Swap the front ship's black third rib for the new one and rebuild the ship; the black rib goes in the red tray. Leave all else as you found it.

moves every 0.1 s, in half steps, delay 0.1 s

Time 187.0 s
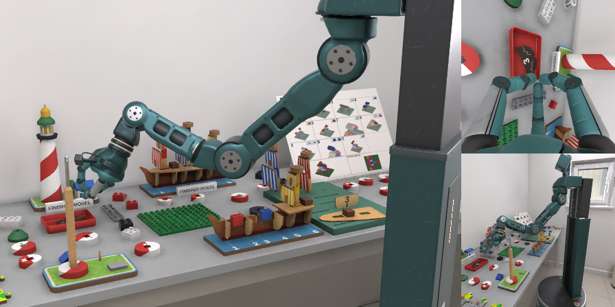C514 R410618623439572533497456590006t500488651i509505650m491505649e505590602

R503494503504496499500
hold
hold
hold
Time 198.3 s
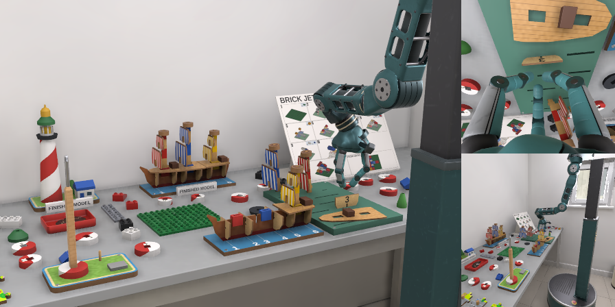C514 R582622654497600502401497510018t500483653i515509652m485508652e597548600

R501514472498490496500
R501506488500496498500
hold
hold
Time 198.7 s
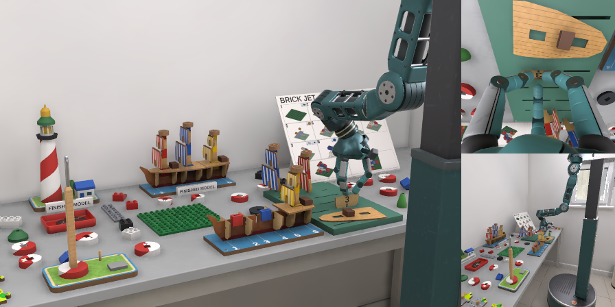C514 R583625649500600500400500504018t500483653i515509652m485508652e598549596

hold
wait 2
R498508500
R498518498500502498500
R498522498
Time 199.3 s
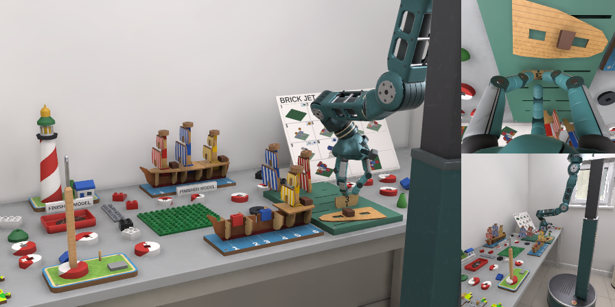C514 R582626649500600500400500504018t500483653i515509652m485508652e598549596

R498520498500500498500t500503500i498499500m502499500
R500514500t500505500i496498500m504498500
R500508500t500505500
Rt500505500i496498500m504498500
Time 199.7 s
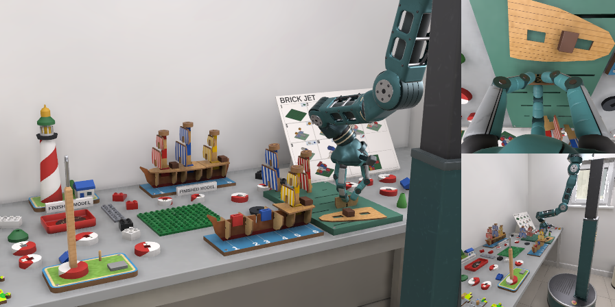C514 R582629649502600500400502504012t500486653i513507652m487507652e597548597

Rt500505500i496498500m504498500
Rt500503500i496498500m499500500
Rt500500499i495497500
Rm500500499
